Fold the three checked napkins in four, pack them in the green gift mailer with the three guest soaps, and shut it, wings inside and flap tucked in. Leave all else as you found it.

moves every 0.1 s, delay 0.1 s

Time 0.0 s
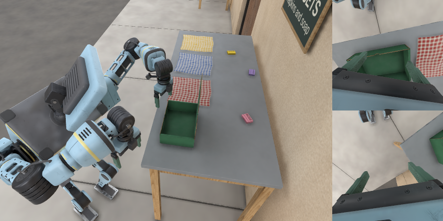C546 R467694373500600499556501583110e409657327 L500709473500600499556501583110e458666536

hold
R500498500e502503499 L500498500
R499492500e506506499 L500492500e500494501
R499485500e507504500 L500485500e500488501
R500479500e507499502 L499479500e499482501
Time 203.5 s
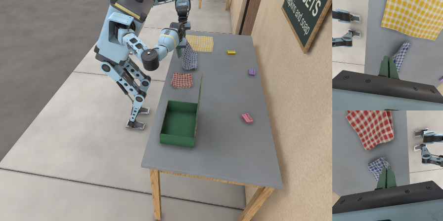C546 R528713594514598510402512518002e481677524 L538711654511599491598488484002e532655736

R518480497500500496500 L518481497500500497500
R518481497500501497500 L518481496500500496500
R518481497500501497500 L519481496499499496500
R518481497500500496500 L519482497499499496500
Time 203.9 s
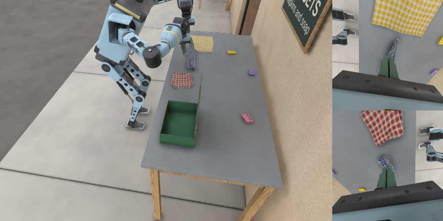C546 R536704593519598510403517519002e484673526 L546702652516598491597483485002e532651735

R519482497500500496500e505489503 L519483498499500496500e498490498
R519483497500501496500 L519482497499500496500e498490498
R519483497500501496500 L519483496499500496500e499492495
R519483496500501496500 L520483496499500496500
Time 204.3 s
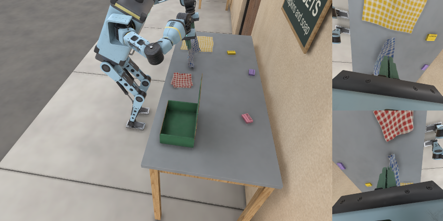C546 R545696592525596510405522520002e487669527 L555695651522597489596477486002e531647734

R520483496500501495500 L520483497499499496500
R520484497500500495500 L520484497499499496500
R520484497499500496500 L521484497499500496500
R521484496499501496500 L521485497499500496500
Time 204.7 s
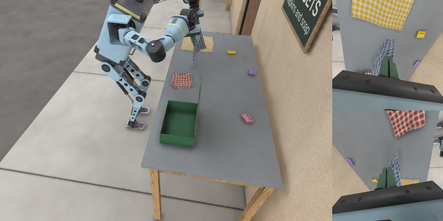C546 R554689590531595510406528520002e490666530 L564687649527595488595471487002e531644731

R521485497500501496500 L521485497499500496500
R521486496500501496500 L521486496499499496500
R521486496500501496500 L521486496499499496500
R521486496500501495500 L521486496499500496500e499493491
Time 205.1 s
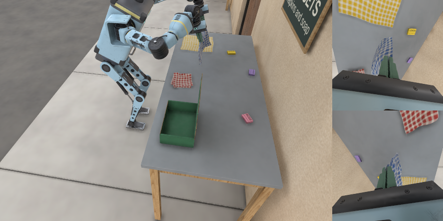C546 R563682588536593509408533521002e493663533 L573681648533594487593466488002e531643728

R521486497500501495500 L522487497500500496500e499493490
R521487497500500496500 L521488497500500496500e499495491
R520489496500500496500 L519489497499500496500
R517492497499501497500 L517491497499499497500
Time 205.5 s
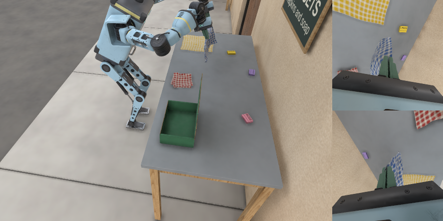C546 R572676587542590509411539522002e496661537 L583675646538592486591461488002e531640724

R512493498499501498500 L512494498499499498500
R507496499500500498500 L507497499
R503499499 L503498500500500499500
R501500499 L501499500
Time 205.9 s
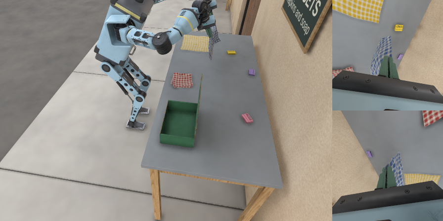C546 R577674586544589508412542522002e498659539 L587673645540590485590458489002e531640721

hold
hold
hold
hold
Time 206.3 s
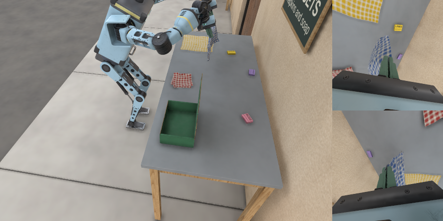C546 R577674586545589509412542522002e498659539 L587673645540590485590458489002e531640721

hold
hold
hold
hold
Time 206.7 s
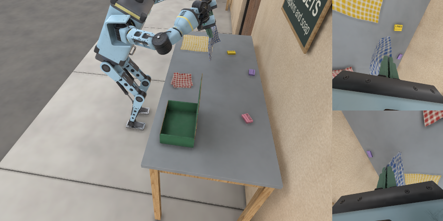C546 R577674586544589509412542522002e498659539 L587673645540590485590458489002e531640721

hold
hold
hold
hold
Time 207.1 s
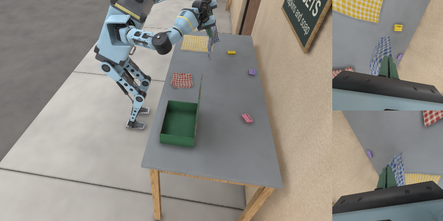C546 R577674586544589509412542522002e498659539 L587673645540590485590458489002e531640721

hold
hold
hold
hold
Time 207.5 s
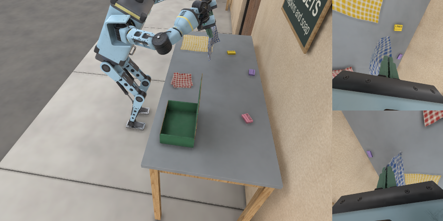C546 R577674586544589509412542522002e498659539 L587673645540590485590458489002e531640721

hold
hold
hold
hold
hold
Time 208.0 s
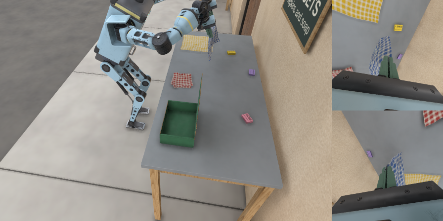C546 R577674586544589509412542522002e498659539 L587673645540590485590458489002e531640721

hold
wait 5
R500502500 L500503500
R499506500 L499506500
R498511500499500500500 L498511500
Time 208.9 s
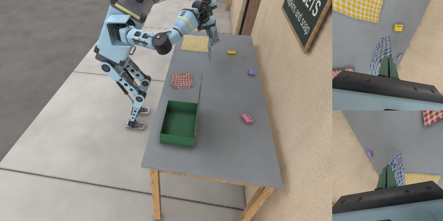C546 R577675586545589509412542522002e498660539 L587673645540590485590458489002e531640721

R497515500e496504495 L497515500
R496518501499500500500 L496518501501500500500
R495519501499500500500 L495519502
R494519501 L493519501
